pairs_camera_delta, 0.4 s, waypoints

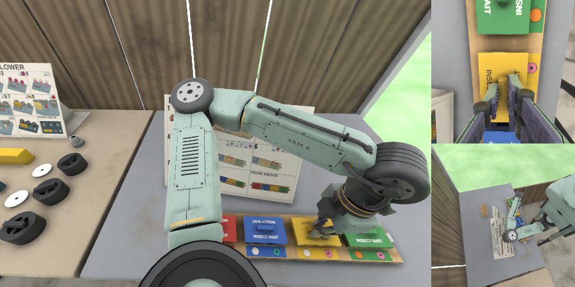R 264 213 429, 0 70 72, -3 72 -70, 11. Base. Camera 522, 0 -70 -72

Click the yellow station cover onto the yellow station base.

position x=+0 y=+7 z=+8 grip=-11 | base forward=+0 left=+0 turn_left=+0.0
